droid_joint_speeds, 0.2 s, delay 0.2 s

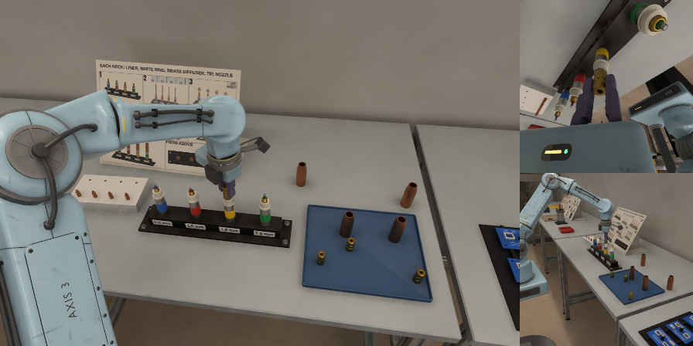R joints -30 41 -57 98 17 73 161, 572 -59 147, 1 -1 -100, -65 -76 0, 17. Torso joints 506. Base. Camera 48 -173 717, 71 6 -70, 6 -100 -3

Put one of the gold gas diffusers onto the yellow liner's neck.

[0.00, 0.00, 0.00, 0.00, 0.00, 0.00, 0.00, 0.58, 0.000, 0.000, 0.000, 0.00]
